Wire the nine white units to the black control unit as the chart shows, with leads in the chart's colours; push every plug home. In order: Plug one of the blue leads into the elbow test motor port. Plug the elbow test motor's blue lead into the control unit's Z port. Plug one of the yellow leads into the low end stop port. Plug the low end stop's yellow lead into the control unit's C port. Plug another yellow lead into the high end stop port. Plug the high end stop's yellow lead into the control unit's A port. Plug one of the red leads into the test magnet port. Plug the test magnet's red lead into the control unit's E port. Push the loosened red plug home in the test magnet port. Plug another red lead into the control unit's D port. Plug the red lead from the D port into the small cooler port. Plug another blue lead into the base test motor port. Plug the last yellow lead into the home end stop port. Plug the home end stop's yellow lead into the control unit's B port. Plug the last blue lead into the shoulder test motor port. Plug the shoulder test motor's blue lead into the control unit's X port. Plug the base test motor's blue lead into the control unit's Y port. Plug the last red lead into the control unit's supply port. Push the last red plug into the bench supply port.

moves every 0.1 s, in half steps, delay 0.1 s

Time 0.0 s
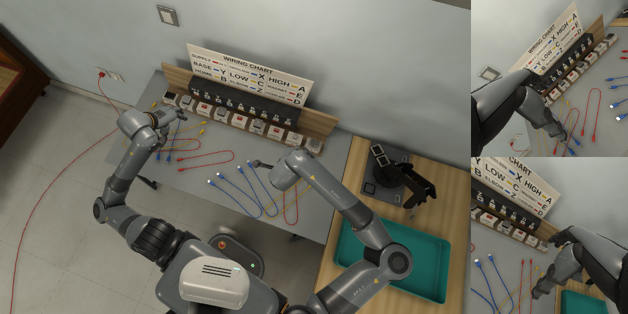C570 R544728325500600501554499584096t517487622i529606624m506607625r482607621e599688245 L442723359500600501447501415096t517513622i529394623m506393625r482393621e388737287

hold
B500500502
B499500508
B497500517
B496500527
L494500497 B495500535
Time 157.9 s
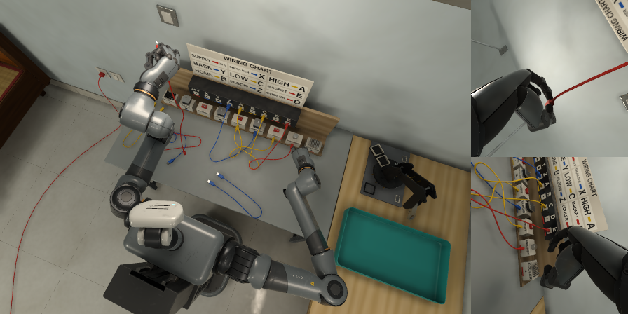C570 R573774347543584533460485591015t517524608i526569609m506544574r487540566e573738221 L445653388470503595407522470001t516468608i525445610m506454563r486457556e426736360

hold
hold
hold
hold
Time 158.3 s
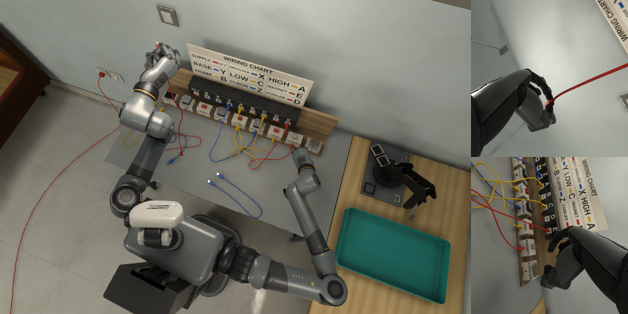C570 R573774347543584533460485591015t517524608i526569609m506544574r487540566e573738221 L445653388470503595407522470001t516468608i525445610m506454563r486457556e426736360

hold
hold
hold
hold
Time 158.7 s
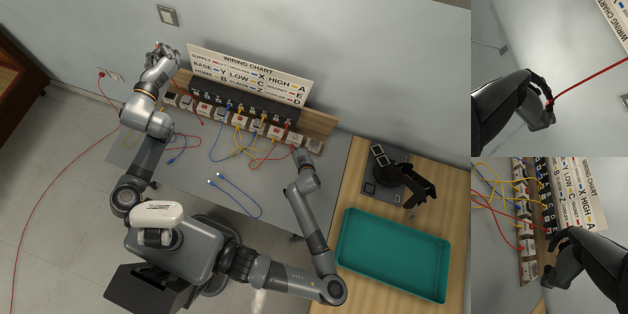C570 R573774347543584533460485591015t517524608i526569609m506544574r487540566e573738221 L445653388470503595407522470001t516468608i525445610m506454563r486457556e426736360

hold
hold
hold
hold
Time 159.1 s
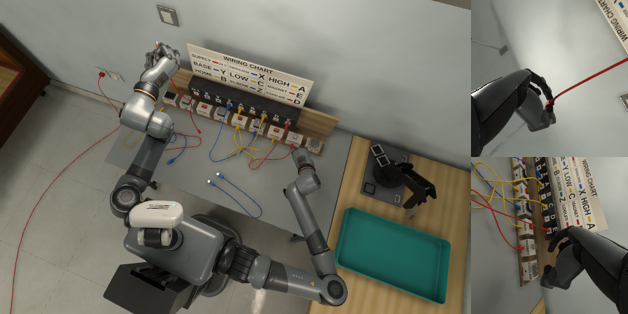C570 R573774347543584533460485591015t517524608i526569609m506544574r487540566e573738221 L445653388470503595407522470001t516468608i525445610m506454563r486457556e426736360

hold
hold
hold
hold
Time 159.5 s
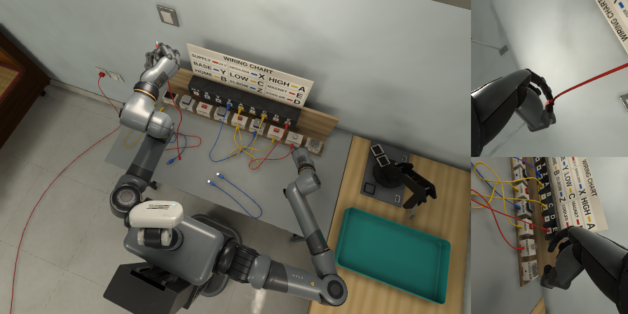C570 R573774347543584533460485591015t517524608i526569609m506544574r487540566e573738221 L445653388470503595407522470001t516468608i525445610m506454563r486457556e426736360

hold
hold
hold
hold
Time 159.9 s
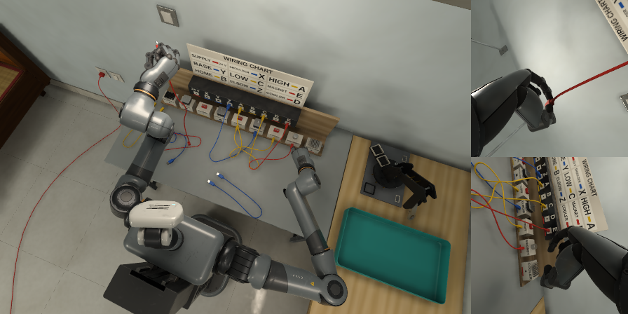C570 R573774347543584533460485591015t517524608i526569609m506544574r487540566e573738221 L445653388470503595407522470001t516468608i525445610m506454563r486457556e426736360

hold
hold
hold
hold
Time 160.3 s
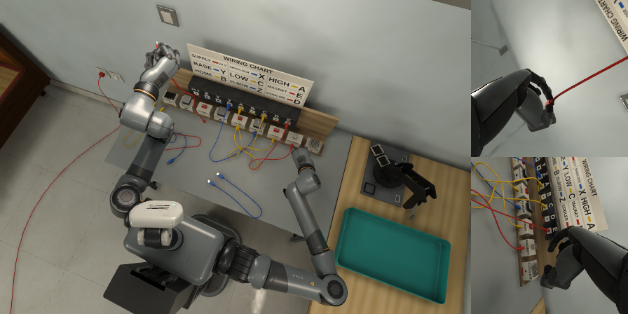C570 R573774347543584533460485591015t517524608i526569609m506544574r487540566e573738221 L445653388470503595407522470001t516468608i525445610m506454563r486457556e426736360

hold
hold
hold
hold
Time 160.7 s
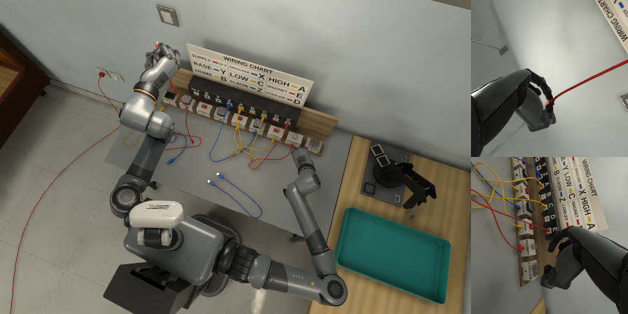C570 R573774347543584533460485591015t517524608i526569609m506544574r487540566e573738221 L445653388470503595407522470001t516468608i525445610m506454563r486457556e426736360

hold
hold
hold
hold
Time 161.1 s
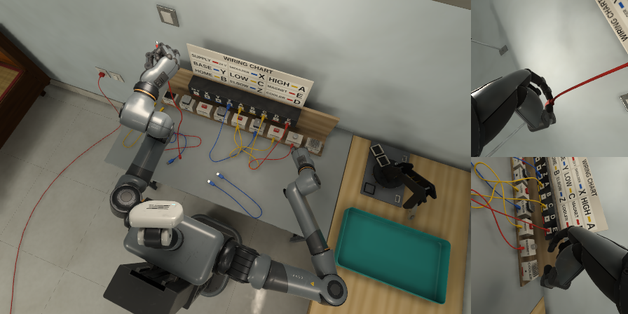C570 R573774347543584533460485591015t517524608i526569609m506544574r487540566e573738221 L445653388470503595407522470001t516468608i525445610m506454563r486457556e426736360

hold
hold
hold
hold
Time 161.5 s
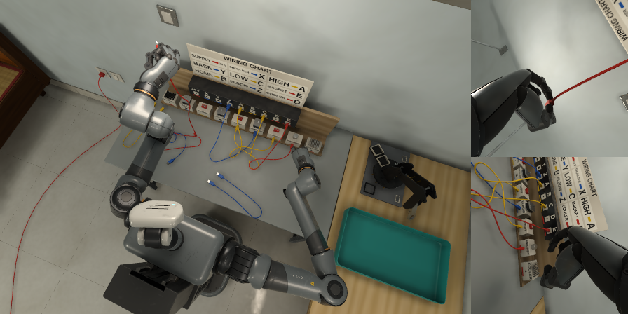C570 R573774347543584533460485591015t517524608i526569609m506544574r487540566e573738221 L445653388470503595407522470001t516468608i525445610m506454563r486457556e426736360

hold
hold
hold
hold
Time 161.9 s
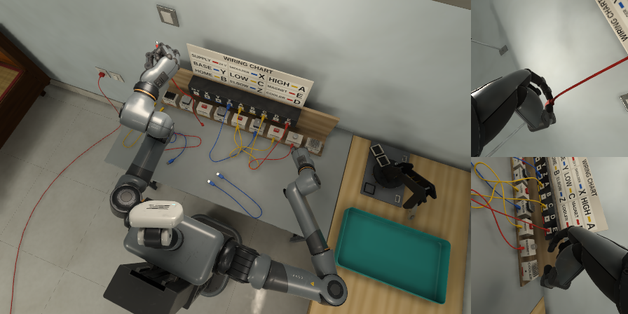C570 R573774347543584533460485591015t517524608i526569609m506544574r487540566e573738221 L445653388470503595407522470001t516468608i525445610m506454563r486457556e426736360

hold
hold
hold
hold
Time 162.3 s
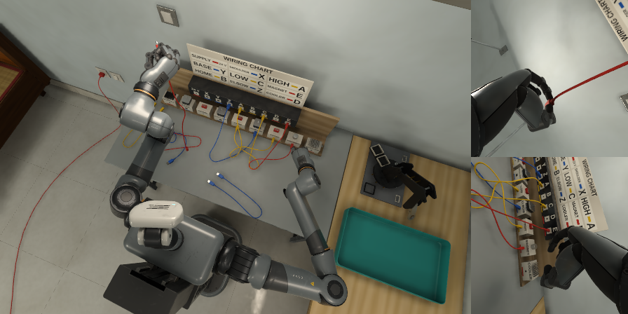C570 R573774347543584533460485591015t517524608i526569609m506544574r487540566e573738221 L445653388470503595407522470001t516468608i525445610m506454563r486457556e426736360

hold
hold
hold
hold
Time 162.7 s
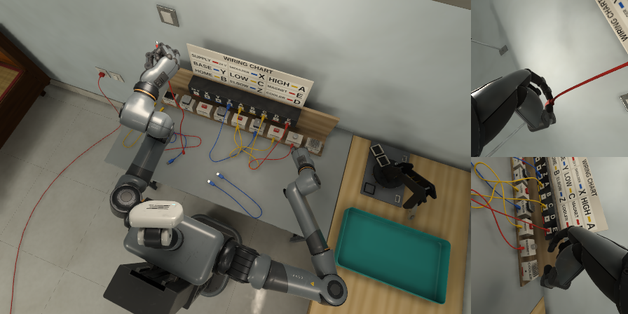C570 R573774347543584533460485591015t517524608i526569609m506544574r487540566e573738221 L445653388470503595407522470001t516468608i525445610m506454563r486457556e426736360

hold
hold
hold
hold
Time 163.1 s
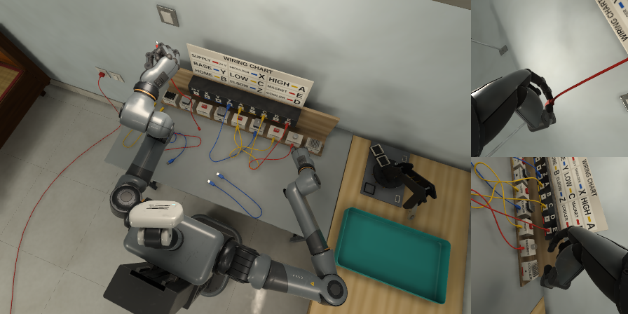C570 R573774347543584533460485591015t517524608i526569609m506544574r487540566e573738221 L445653388470503595407522470001t516468608i525445610m506454563r486457556e426736360

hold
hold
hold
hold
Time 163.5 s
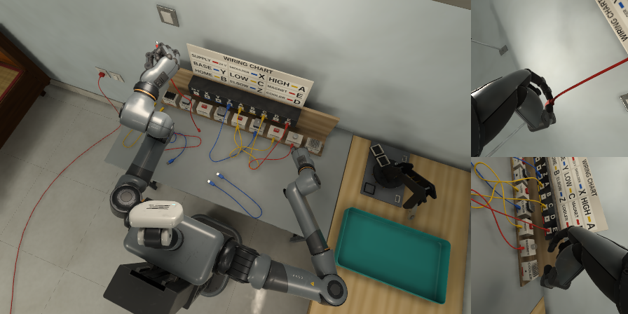C570 R573774347543584533460485591015t517524608i526569609m506544574r487540566e573738221 L445653388470503595407522470001t516468608i525445610m506454563r486457556e426736360

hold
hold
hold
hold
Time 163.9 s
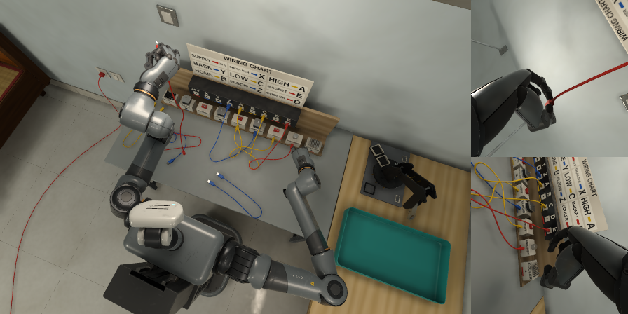C570 R573774347543584533460485591015t517524608i526569609m506544574r487540566e573738221 L445653388470503595407522470001t516468608i525445610m506454563r486457556e426736360

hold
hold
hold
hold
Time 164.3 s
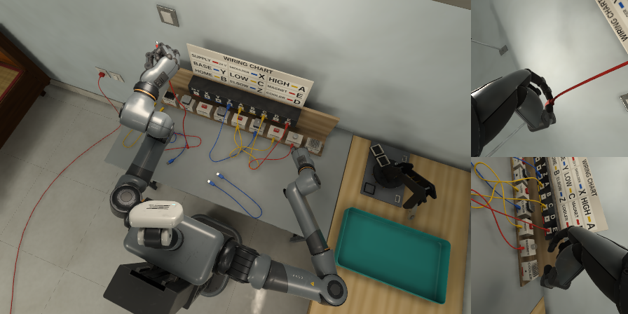C570 R573774347543584533460485591015t517524608i526569609m506544574r487540566e573738221 L445653388470503595407522470001t516468608i525445610m506454563r486457556e426736360

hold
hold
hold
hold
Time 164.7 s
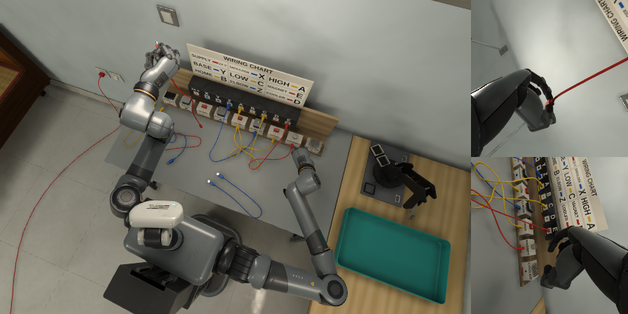C570 R573774347543584533460485591015t517524608i526569609m506544574r487540566e573738221 L445653388470503595407522470001t516468608i525445610m506454563r486457556e426736360

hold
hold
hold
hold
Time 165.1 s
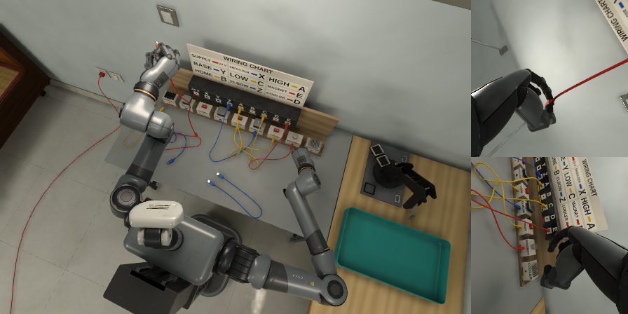C570 R573774347543584533460485591015t517524608i526569609m506544574r487540566e573738221 L445653388470503595407522470001t516468608i525445610m506454563r486457556e426736360

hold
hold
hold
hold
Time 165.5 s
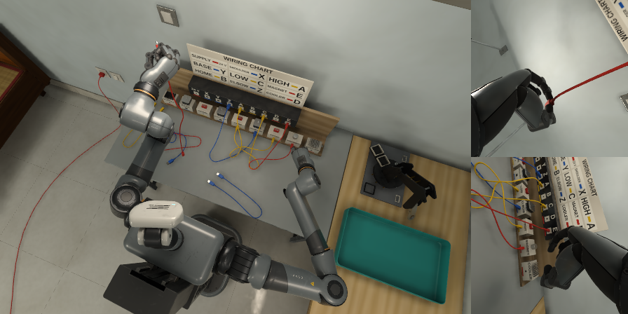C570 R573774347543584533460485591015t517524608i526569609m506544574r487540566e573738221 L445653388470503595407522470001t516468608i525445610m506454563r486457556e426736360

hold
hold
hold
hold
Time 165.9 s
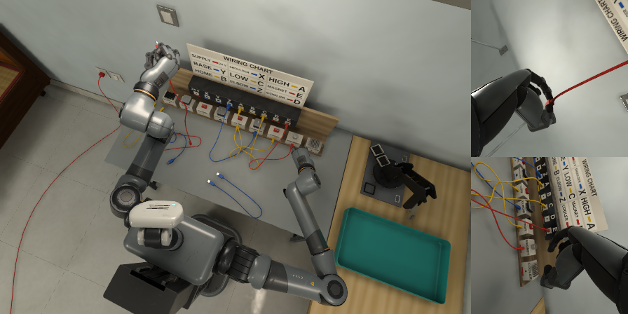C570 R573774347543584533460485591015t517524608i526569609m506544574r487540566e573738221 L445653388470503595407522470001t516468608i525445610m506454563r486457556e426736360

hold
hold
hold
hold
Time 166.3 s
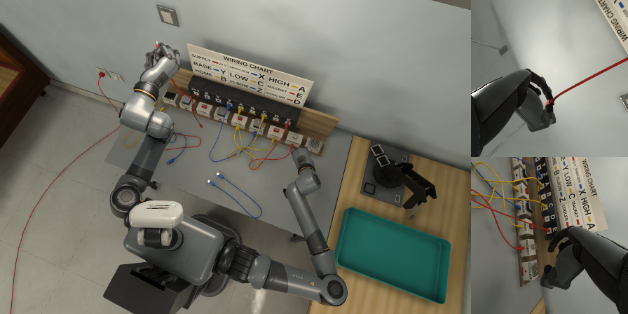C570 R573774347543584533460485591015t517524608i526569609m506544574r487540566e573738221 L445653388470503595407522470001t516468608i525445610m506454563r486457556e426736360

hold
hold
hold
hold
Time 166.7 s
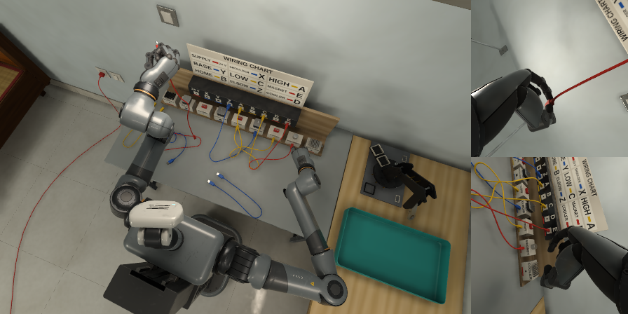C570 R573774347543584533460485591015t517524608i526569609m506544574r487540566e573738221 L445653388470503595407522470001t516468608i525445610m506454563r486457556e426736360

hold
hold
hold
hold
